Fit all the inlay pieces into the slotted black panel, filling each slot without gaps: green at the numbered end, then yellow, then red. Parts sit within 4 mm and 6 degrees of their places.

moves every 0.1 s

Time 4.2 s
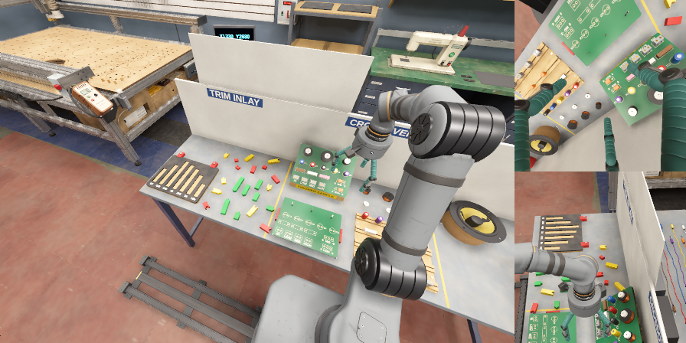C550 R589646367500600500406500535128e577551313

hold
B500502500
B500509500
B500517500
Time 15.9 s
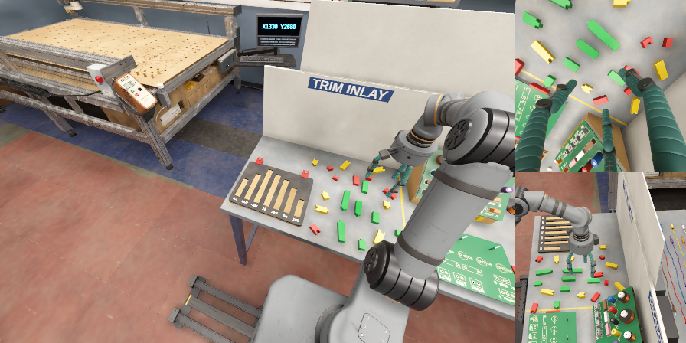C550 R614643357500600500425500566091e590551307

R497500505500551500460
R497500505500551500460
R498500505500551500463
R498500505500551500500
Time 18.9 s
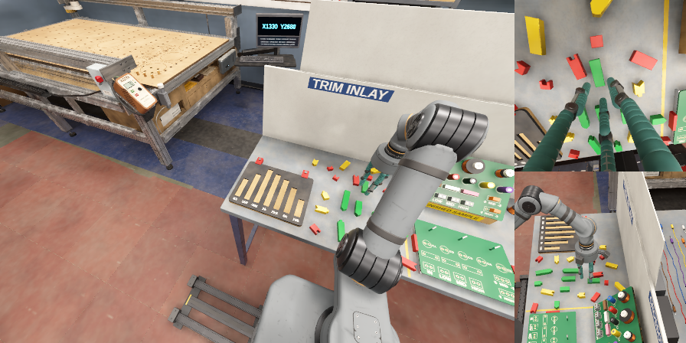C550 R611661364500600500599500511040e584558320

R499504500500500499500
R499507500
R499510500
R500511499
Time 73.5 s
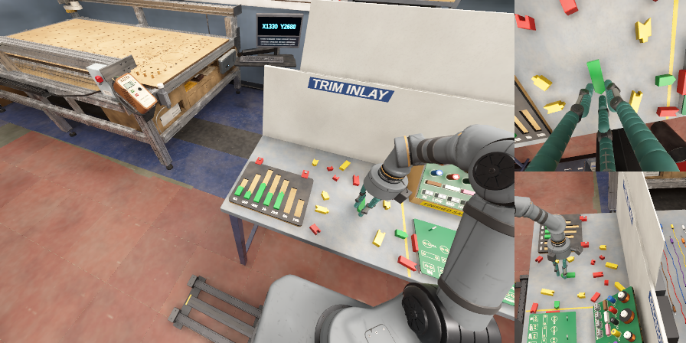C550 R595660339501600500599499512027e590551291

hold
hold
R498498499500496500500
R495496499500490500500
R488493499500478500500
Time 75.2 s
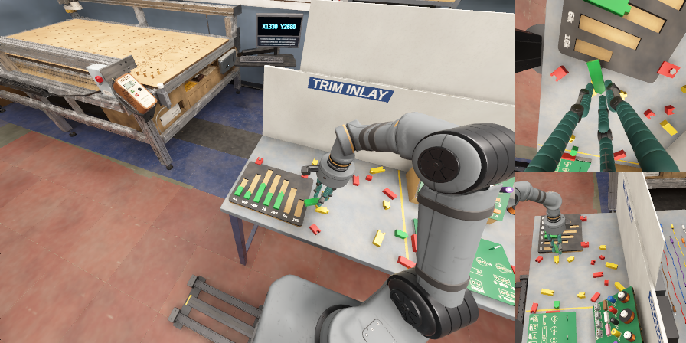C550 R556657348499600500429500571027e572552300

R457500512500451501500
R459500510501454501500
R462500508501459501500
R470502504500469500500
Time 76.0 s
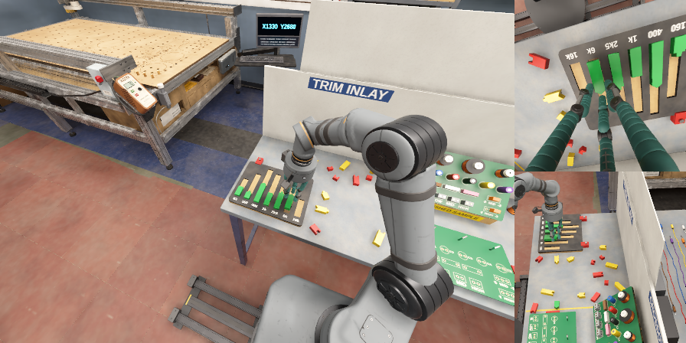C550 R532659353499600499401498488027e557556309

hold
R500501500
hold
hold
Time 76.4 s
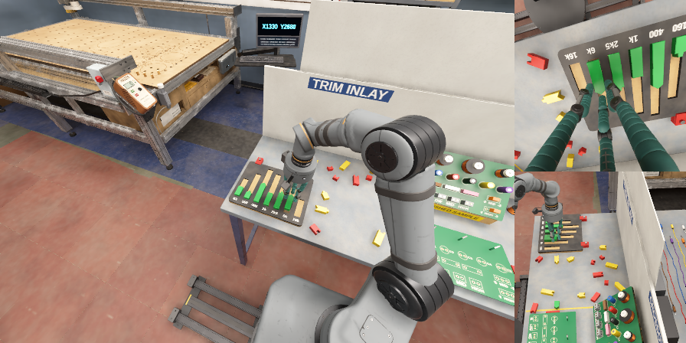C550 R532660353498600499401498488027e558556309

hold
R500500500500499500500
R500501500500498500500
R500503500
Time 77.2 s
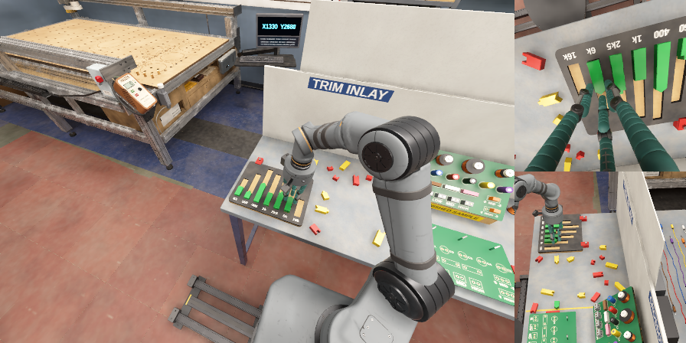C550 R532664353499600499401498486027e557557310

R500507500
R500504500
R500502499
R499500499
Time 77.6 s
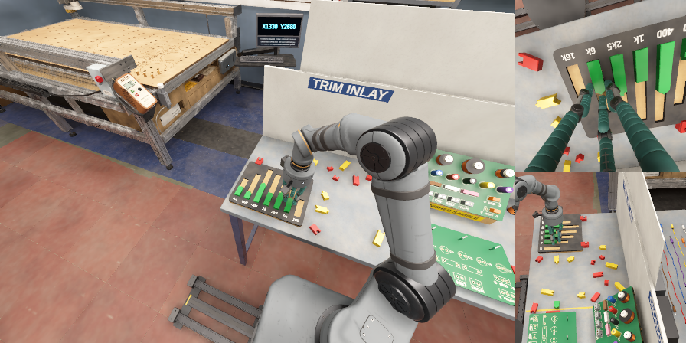C550 R532665353498600499401498486027e557558311

R499500499
hold
R500500499
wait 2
R500500499500500500510
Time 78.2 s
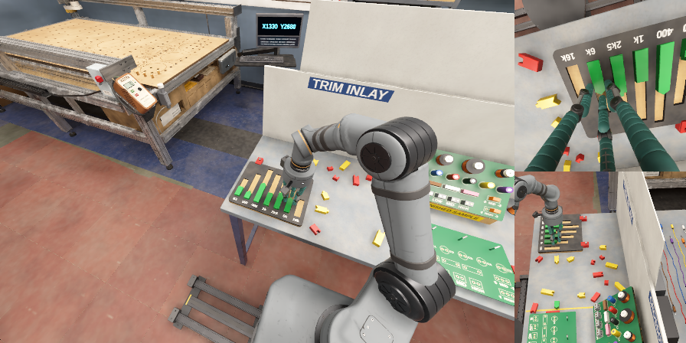C550 R532665352498600499401498486027e557558310

R500500499500500500505
hold
hold
hold
hold
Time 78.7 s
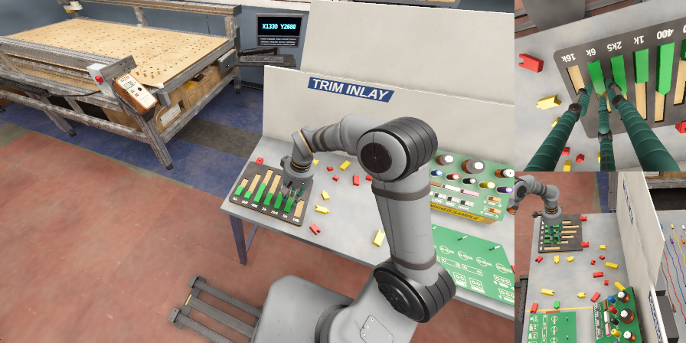C550 R532665352498600499401498486032e557558310

R500496500
R500491500
R501487500
R503485499500502499500
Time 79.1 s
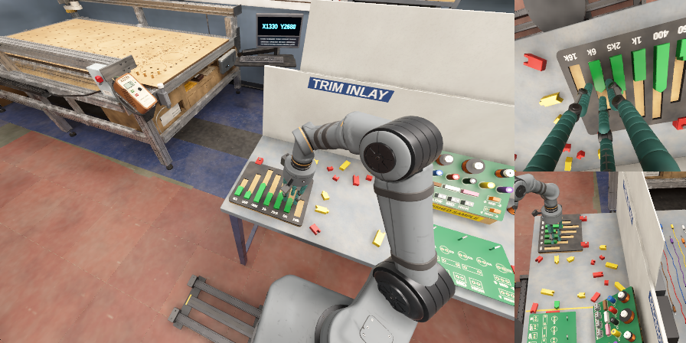C550 R532662352498600500401498486032e557556309

R512488496500510499500
R522494492500519500508
R536498487499529500500e524497484
R545500484499537500500
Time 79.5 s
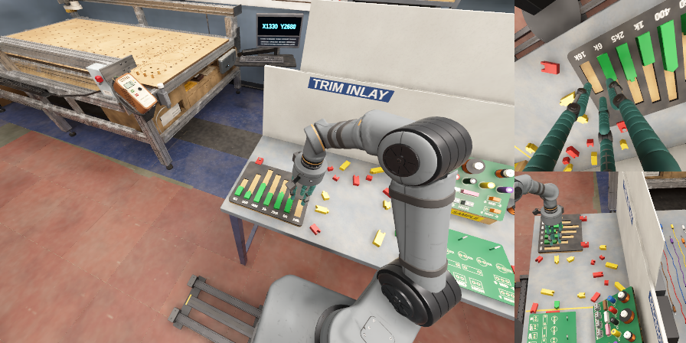C550 R541658349499600500401499514039e564554303

R549500482500540500500
R550500482500541500500
R549500483499541499500
R550500483499541499500
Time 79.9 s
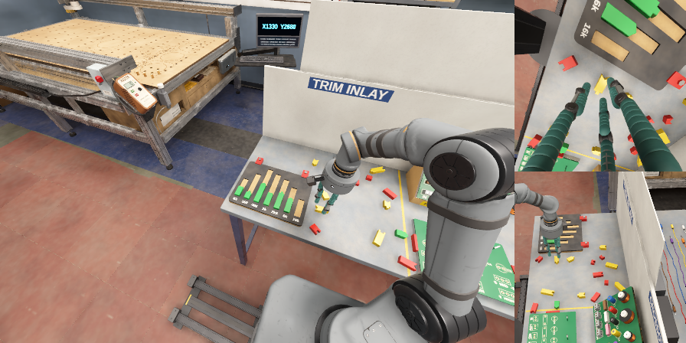C550 R563658341499600500428499569040e576551294

R550500483500540499500
R550500482500540499500
R550500482499541499500
R549500483499541500500
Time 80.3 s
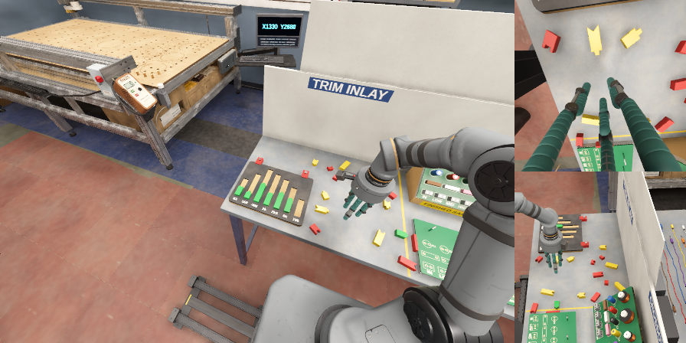C550 R585658334499600500482500598040e587549286

R549500483500541499500
R550500482500541499500
R549500482500540499500
R548501483500539499500
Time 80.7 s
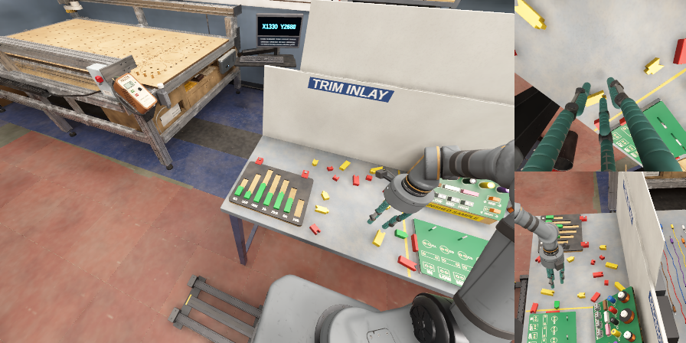C550 R607658326499600500544500590040e596549280

R543502485500535499500
R536504488499529499500
R525506492499520499500
R515506495500512499500
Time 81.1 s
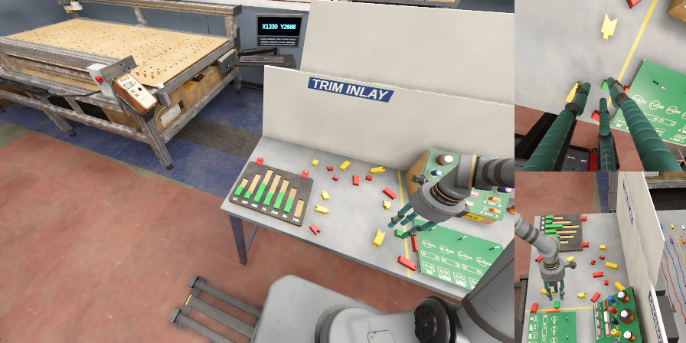C550 R623660320499600500579501562040e603550278

R507504498500506499500
R502502499
R500501501
hold
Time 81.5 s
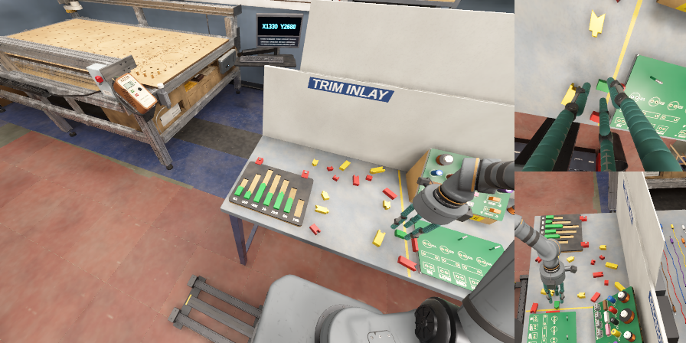C550 R625661320500600500582500557040e604551278

hold
hold
R500502500501499500500
R499504500501498500500
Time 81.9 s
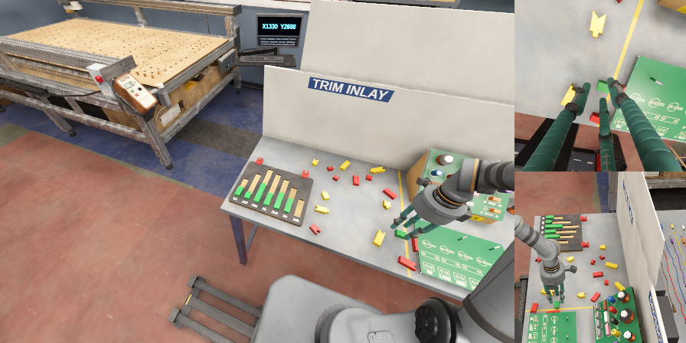C550 R625662320500600500581500558040e604551278

R499507499
R500510500500499500500e503505502
R500511500e503506502
R500509500
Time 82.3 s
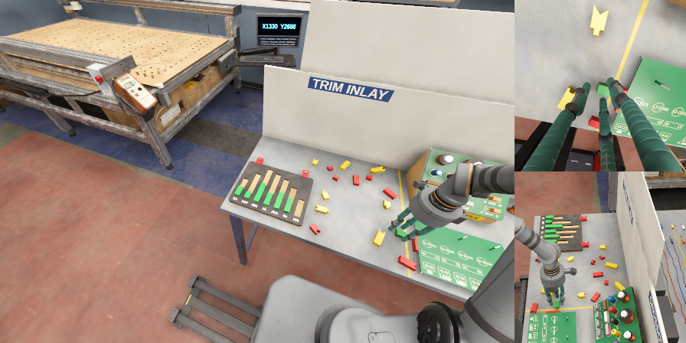C550 R625666320500600500580500559040e605552279

R500506500
hold
R500501500
R500500500500500500484
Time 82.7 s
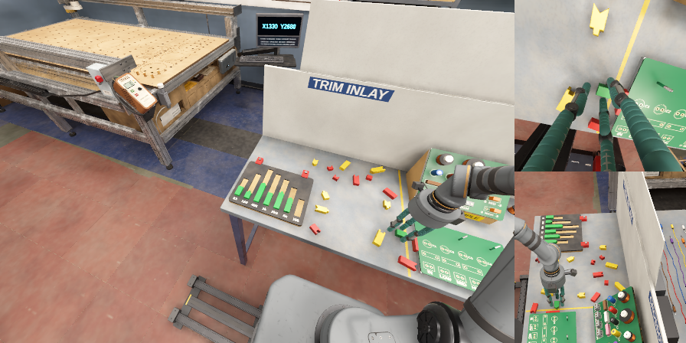C550 R625667320500600501580499559040e606553280

hold
hold
hold
hold
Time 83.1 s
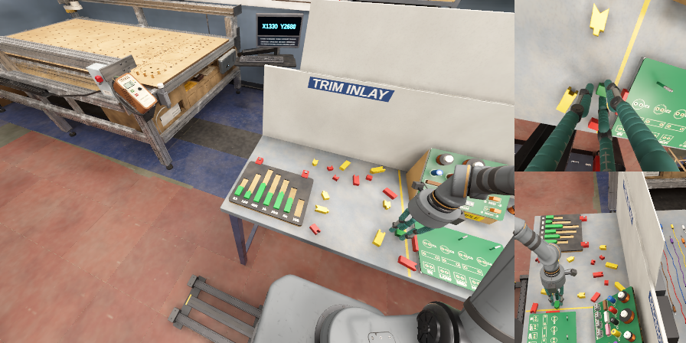C550 R625667320500600501580499559027e606553280

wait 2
R500497500
R500494500
R500488500
R500484500
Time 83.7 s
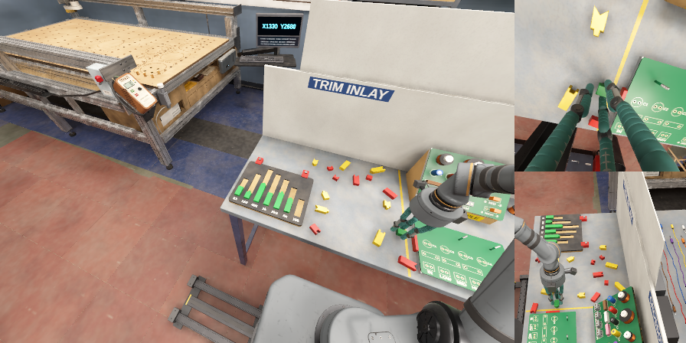C550 R625664320500600501580499559027e605552279

R500487500
R500492500
hold
R500499500
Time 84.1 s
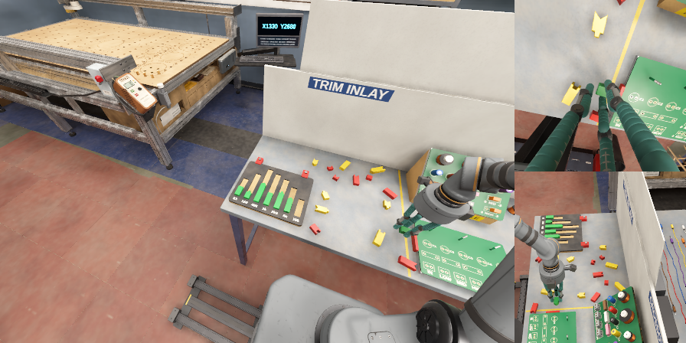C550 R625660320500600501580499559027e604550277

hold
hold
R496498501500498500500
R491496502500495500500
R478494504500489500500
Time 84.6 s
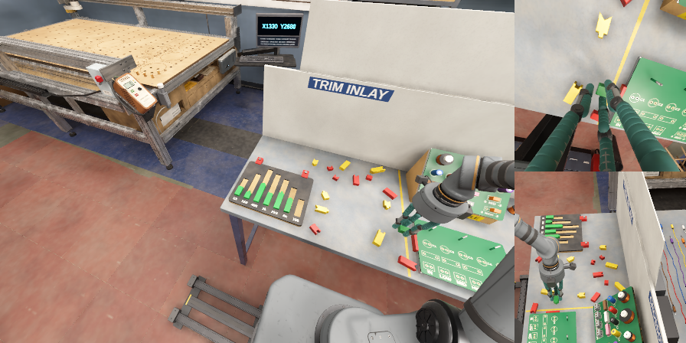C550 R623659320500600501578499562027e602550277

R465492506500483500500
R455494508499478500500
R451497509499475500500
R450499510499474501500
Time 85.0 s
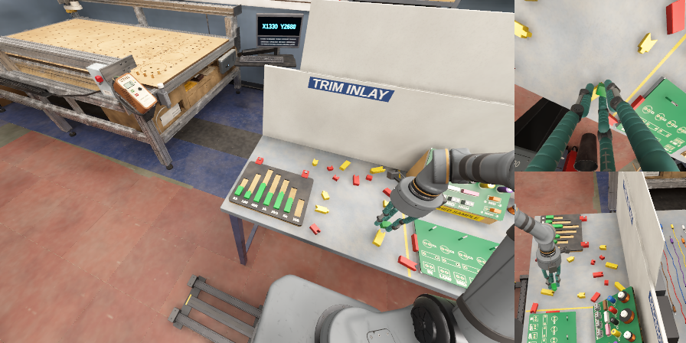C550 R605656323501600500555499584027e594547277

R450500510500474501500
R451501510500475501500
R451500510500475501500
R450500509499475502500
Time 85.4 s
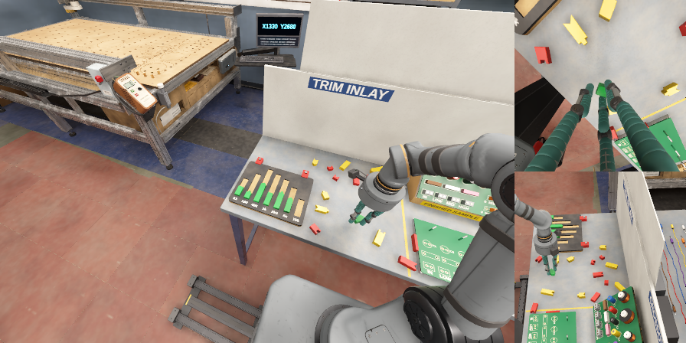C550 R583656328501600500518500598027e585546281

R450500509499474501500
R451500510500474501500
R451500510500475501500
R452500510500475501500
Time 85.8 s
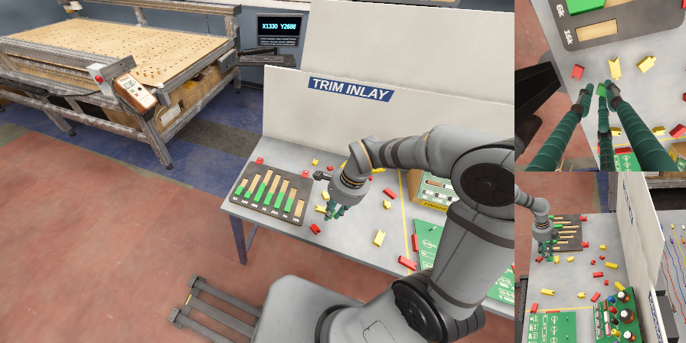C550 R561656332500600499479501598027e576547287

R453500510500475501500
R457500510500477501500
R462500508500480501500e483507510
R472502506500486501500e487507508
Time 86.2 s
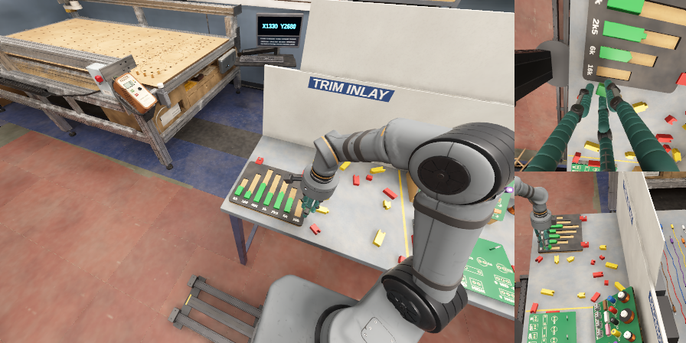C550 R542657336500600499446501584027e566549294

R483504503501491501500
R491506502501495501500
R497506501
R500504501
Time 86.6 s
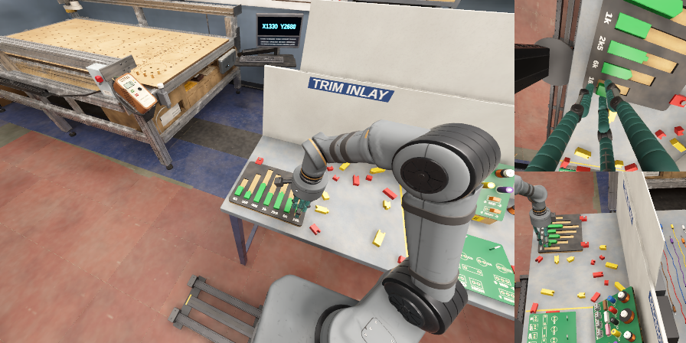C550 R536659337500600500438500579027e563551296

R501502500
R501501500500500500500
hold
R500500500
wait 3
R500501499500499500500
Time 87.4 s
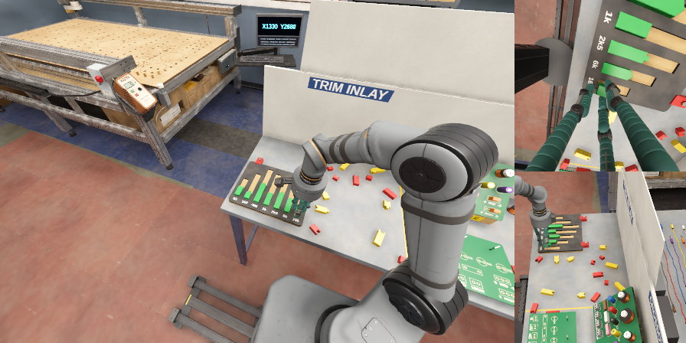C550 R537660337499600500438500579027e563551296

R500504499
R500506499
R500507500
R500507500
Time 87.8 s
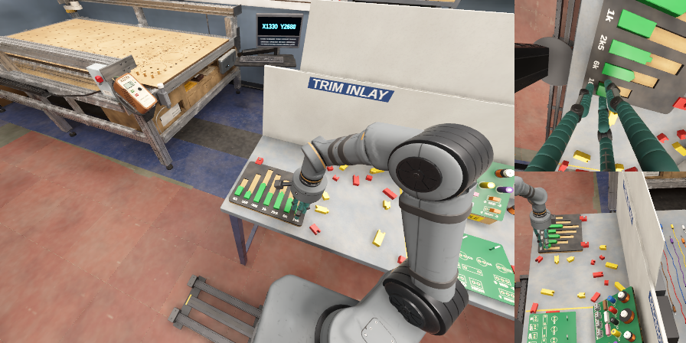C550 R537662337500600500438500578027e562552297

R500507500
R500507500
R500505500
R499502499
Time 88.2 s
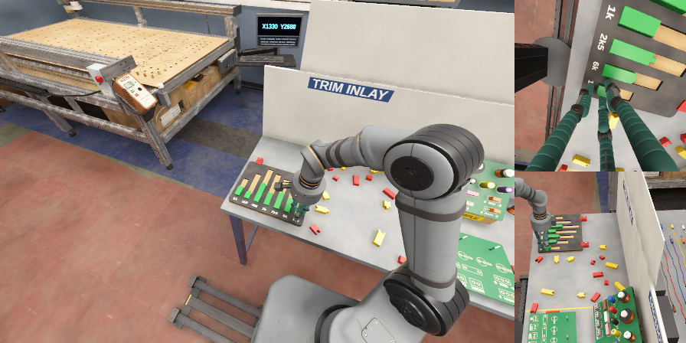C550 R537665337500600500438500578027e561553298

R499500498
hold
hold
R499500498500500500510
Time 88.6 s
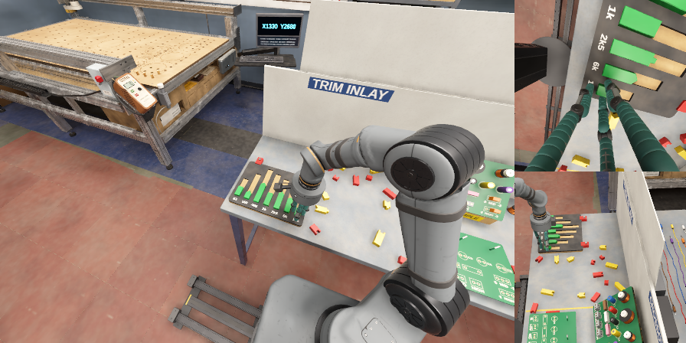C550 R536665336500600500438499578027e561553298

R499500498500500500504
hold
hold
hold
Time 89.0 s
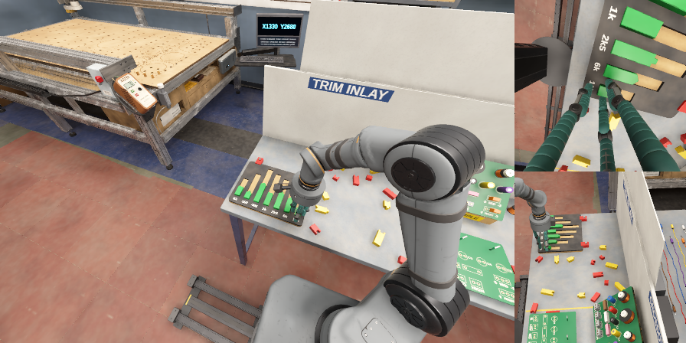C550 R536665336500600500438499578031e561553298

hold
R500496500
R500492500
R501488500
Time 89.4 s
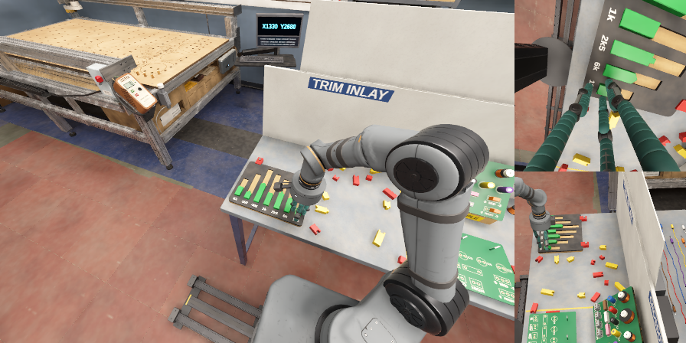C550 R536663336499600501438499578031e562552297

R502486501499497500500
R507489506499489500500
R514494512500480500509
R523498518500468500500
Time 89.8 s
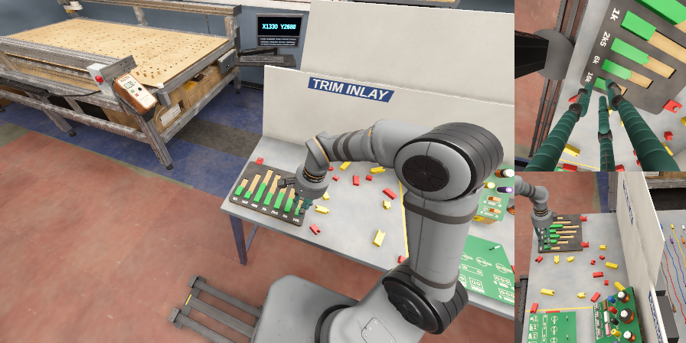C550 R540659339499600500426499567032e564551297

R529500523500458500500
R532500526500453500500
R533500526501452500500
R532500526501452500500
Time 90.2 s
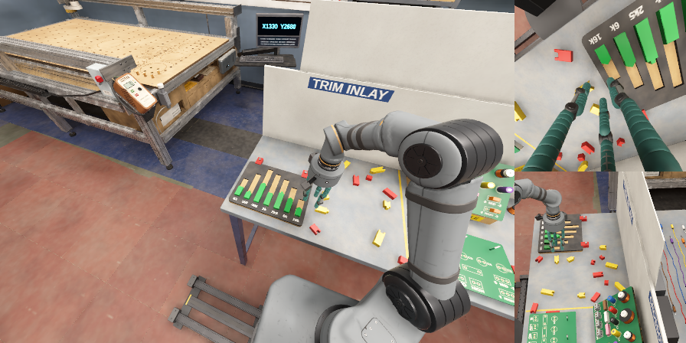C550 R553658350499600499400499505040e570553302

R532501525501453499500
R528503523501458499500
R523504519500465499500
R516505513500476499500
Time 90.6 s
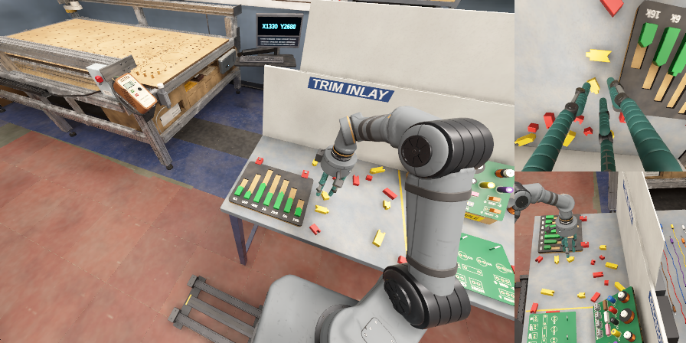C550 R565659360499600499416499445040e574556309

R509506508501485500500
R504505504501493500500
hold
hold
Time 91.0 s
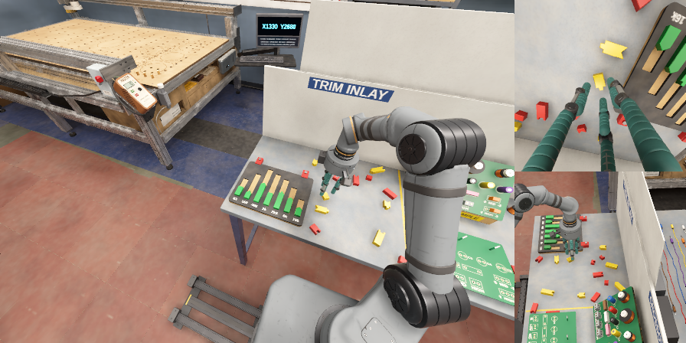C550 R568661362499600499425499434040e576558312

hold
hold
R500502500
R500504500
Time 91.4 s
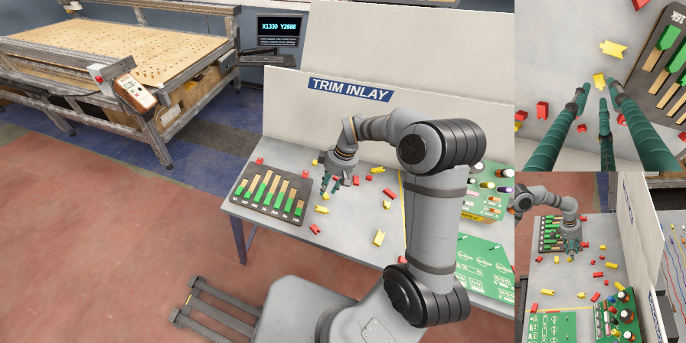C550 R568662362500600499424499435040e576558312

R500507500
R500510500
R500510500
R500509500
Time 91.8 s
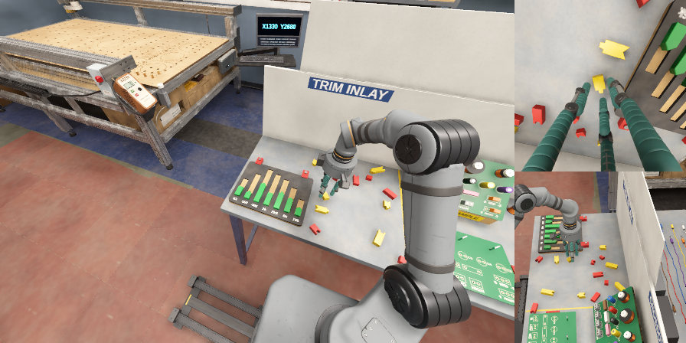C550 R568665362500600499424499435040e575559313

R500506500
R500503500
hold
hold
R500500500500500500484
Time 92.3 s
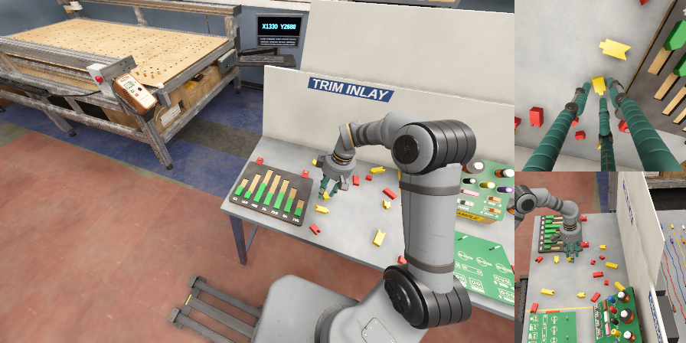C550 R568667362500600499424499435040e575560314

hold
hold
hold
hold
